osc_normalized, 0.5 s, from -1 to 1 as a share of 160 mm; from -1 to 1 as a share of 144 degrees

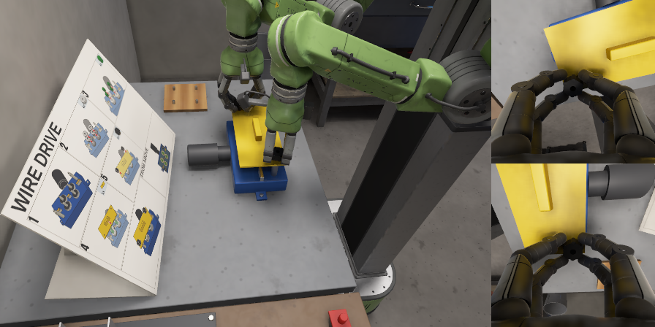R 395 -17 111, 0 0 -100, 100 -3 0, 14, tips 19 -16 146, 18 14 145, -18 14 146, -18 -15 145. L 335 153 111, 0 0 -100, -29 -96 0, 14, tips 19 14 145, 18 -16 146, -18 -14 145, -18 15 146. Base. Camera 498 650 635, -13 -66 -74, -99 13 6

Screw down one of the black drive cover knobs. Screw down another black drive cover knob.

[0.006, 0.000, 0.001, 0.000, 0.001, 0.431, 0.67, 0.000, 0.000, 0.000, 0.000, 0.000, 0.000, 0.000, 0.000, 0.006, 0.000, 0.000, 0.000, -0.002, 0.003, -0.003, 0.003, 0.001, 0.433, 0.66, 0.000, 0.008, 0.005, 0.000, 0.000, 0.000, 0.000, 0.000, 0.000, 0.000, 0.007, -0.001, 0.000, 0.000, 0.000]
